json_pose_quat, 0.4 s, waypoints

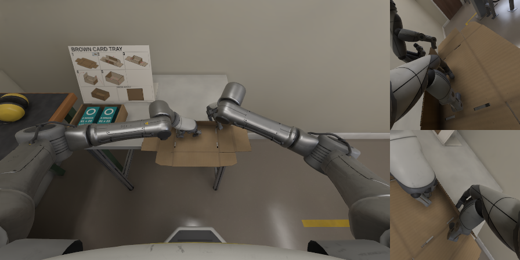R 619 -91 60, -18 -8 -98, 90 40 -20, 28, tips 15 21 122, 16 82 124, 6 47 80, -11 43 71. L 585 33 7, 18 4 -98, -13 99 1, 26, tips 15 -20 122, 17 -78 122, 6 -47 80, -11 -43 71. Base. Head 0 52. Camera 127 0 649, 61 0 -79, 0 -100 0
{"right": {"position": [0.619, -0.091, 0.060], "rotation": [0.053, -0.542, -0.834, 0.083], "gripper": 0.028, "thumb": [0.015, 0.021, 0.122], "index": [0.016, 0.082, 0.124], "middle": [0.006, 0.047, 0.080], "ring": [-0.011, 0.043, 0.071]}, "left": {"position": [0.585, 0.033, 0.007], "rotation": [0.089, -0.066, 0.994, 0.013], "gripper": 0.026, "thumb": [0.015, -0.020, 0.122], "index": [0.017, -0.078, 0.122], "middle": [0.006, -0.047, 0.080], "ring": [-0.011, -0.043, 0.071]}, "base": [0.000, 0.000, 0.000], "head": [0.002, 0.908]}

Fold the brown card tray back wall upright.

{"right": {"position": [0.638, -0.109, 0.060], "rotation": [0.059, -0.540, -0.835, 0.090], "gripper": 0.024, "thumb": [0.015, 0.021, 0.123], "index": [0.017, 0.075, 0.122]}, "left": {"position": [0.584, 0.036, -0.009], "rotation": [0.085, -0.066, 0.994, 0.022], "gripper": 0.028, "thumb": [0.015, -0.023, 0.123], "index": [0.015, -0.088, 0.128]}}
